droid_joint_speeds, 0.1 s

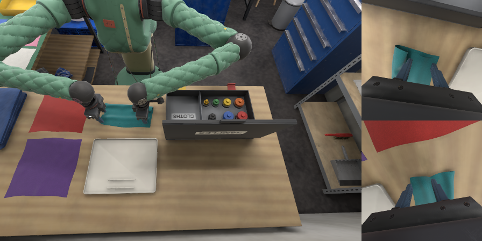R joints 96 34 -92 111 94 -89 -10, 698 -34 36, 0 1 -100, -100 5 0, 48. L joints 100 48 -97 114 96 -87 -28, 704 185 35, 0 -1 -100, 100 -5 0, 48. Torso joints 439. Base. Camera 1092 320 825, -42 5 -91, 2 100 4

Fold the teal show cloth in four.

[0.02, -0.05, 0.04, 0.07, 0.01, 0.04, 0.72, 0.56, -0.02, -0.02, 0.07, -0.09, 0.07, -0.07, -0.70, 0.56, 0.000, 0.000, 0.000, 0.00]
